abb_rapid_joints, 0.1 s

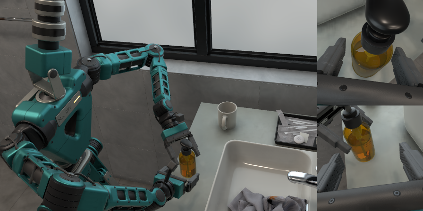R joints 104 29 -139 95 -135 -28 43, 486 -1 99, 13 91 -40, 99 -15 -1, 94. L joints 71 57 -96 122 -149 31 49, 471 95 75, 59 -57 -57, -70 -72 0, 78. Torso joints 157. Camera 803 -792 1063, -33 72 -61, 93 34 -11
T_ROB_R: MoveAbsJ [104.1,28.9,-139.0,94.9,-135.1,-28.2,43.3], vmax, fine, tool0;
T_ROB_R: g_MoveTo 93.5;
T_ROB_L: MoveAbsJ [71.2,57.2,-95.7,121.6,-149.3,30.5,48.6], vmax, fine, tool0;
T_ROB_L: g_MoveTo 78.0;
Set_torso [157.5];

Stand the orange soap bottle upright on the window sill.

T_ROB_R: MoveAbsJ [104.1,28.9,-139.0,94.9,-135.1,-28.3,43.4], vmax, fine, tool0;
T_ROB_L: MoveAbsJ [70.4,55.5,-95.3,120.0,-149.9,30.5,48.9], vmax, fine, tool0;
